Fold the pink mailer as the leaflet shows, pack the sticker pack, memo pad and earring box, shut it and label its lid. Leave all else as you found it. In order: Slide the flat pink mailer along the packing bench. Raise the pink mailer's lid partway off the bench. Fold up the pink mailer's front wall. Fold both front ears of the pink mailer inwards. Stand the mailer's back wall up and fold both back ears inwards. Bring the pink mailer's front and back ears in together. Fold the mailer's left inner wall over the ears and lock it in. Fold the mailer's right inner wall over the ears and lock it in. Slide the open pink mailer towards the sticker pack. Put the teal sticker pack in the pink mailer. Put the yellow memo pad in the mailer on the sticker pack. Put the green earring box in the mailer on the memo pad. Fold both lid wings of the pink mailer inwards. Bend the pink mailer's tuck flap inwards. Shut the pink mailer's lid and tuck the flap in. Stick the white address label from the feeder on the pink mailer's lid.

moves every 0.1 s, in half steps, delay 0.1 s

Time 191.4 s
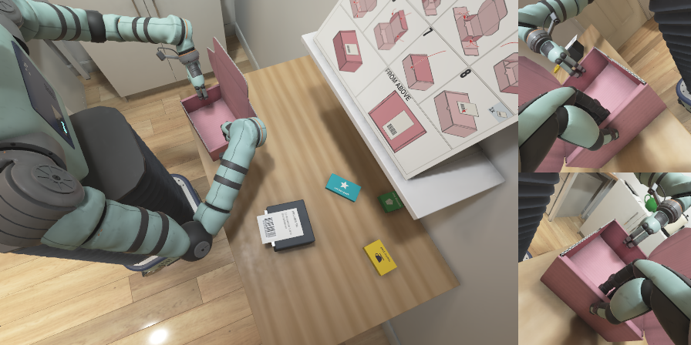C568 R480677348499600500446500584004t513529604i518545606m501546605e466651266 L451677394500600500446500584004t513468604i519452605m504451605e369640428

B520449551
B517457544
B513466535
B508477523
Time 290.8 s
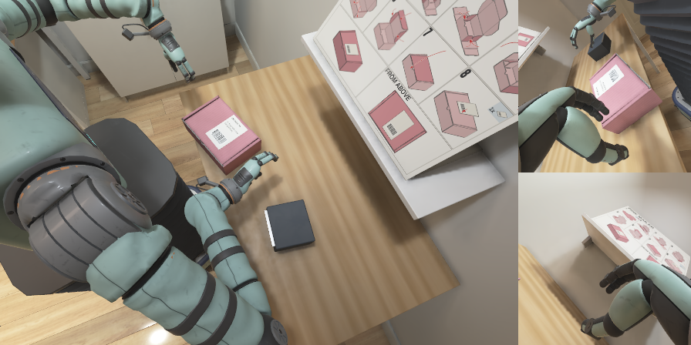C568 R505654317554570546554429546051t512508604i518570605m503571606e501619221 L440652394500600500426500567049t513491604i518430605m503429605e352613414

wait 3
R498498496 L499498498
hold
L499498498
R497498499
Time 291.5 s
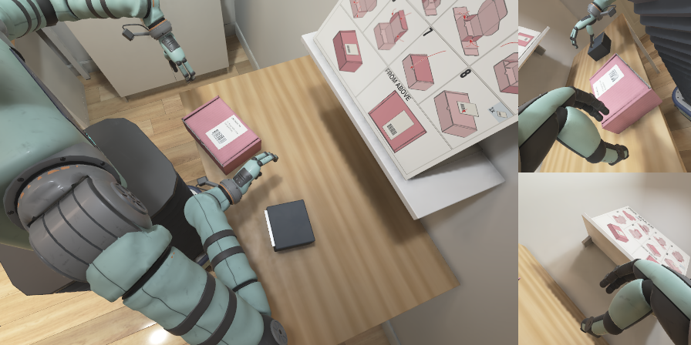C568 R505654316554570545554429546050t512508605i518570605m503571606e501619221 L440652394500600500426500567049t513491604i518430605m503429605e352613414

L499498498
hold
hold
hold
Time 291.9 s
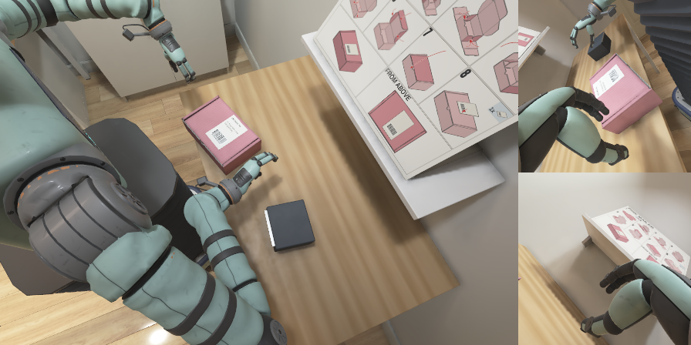C568 R505654316554570545554429546050t512508605i518570605m503571606e501619221 L440652394500600500426500567049t513491604i518430605m503429605e352613414

hold
hold
hold
hold
